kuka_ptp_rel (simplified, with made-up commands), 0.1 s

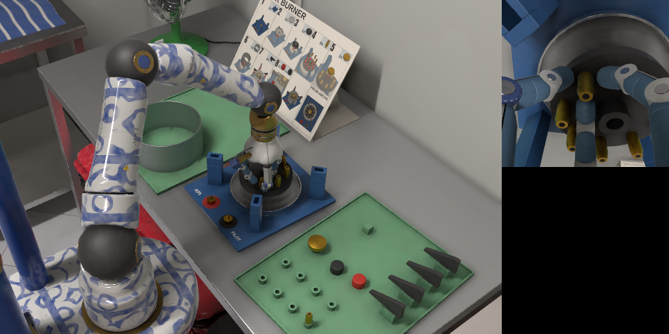R joints -53 44 -50 103 41 54 -83, 505 142 99, 0 1 -100, 36 93 1, 24, tips 0 -20 146, 17 10 147, -17 10 147. Torso joints 582. Base. Camera -149 -734 1175, 42 59 -69, 82 -58 0

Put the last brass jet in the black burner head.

PTP_REL {A1 -0.24, A2 -1.08, A3 -0.58, A4 -0.16, A5 -1.14, A6 0.92, A7 0.31}
GRIP(29.3)
SET_thumb({thumb_x 0.0, thumb_y -1.4, thumb_z 0.0})
SET_index({index_x 1.6, index_y 0.5, index_z 0.0})
SET_middle({middle_x -2.2, middle_y 0.2, middle_z -0.5})
